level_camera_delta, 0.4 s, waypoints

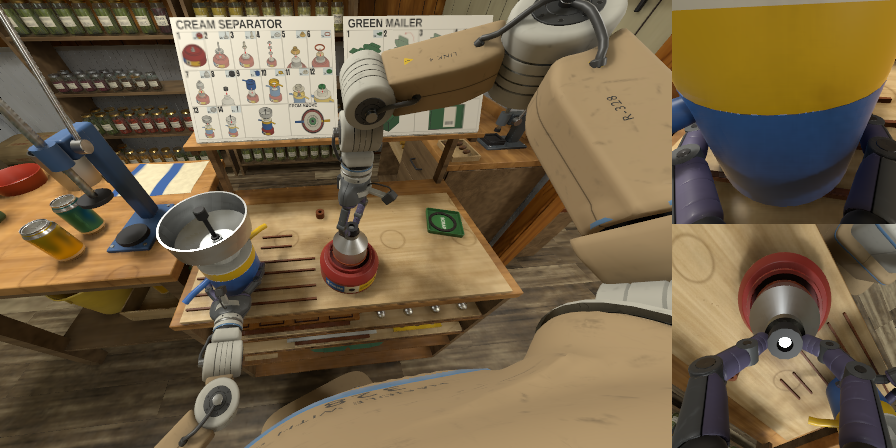R 39 404 369, 0 100 0, -54 0 -84, 27, tips 0 -21 146, 0 23 146. L -282 554 328, -25 18 95, 97 0 26, 126, tips 0 73 146, 0 -72 146. Base. Head -24 47. Camera 606, 0 73 68, 100 0 0

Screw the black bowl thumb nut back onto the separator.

R500500500500611500485t500515495i500480492 L500500500500500500487t500454504i500569498 B500500500
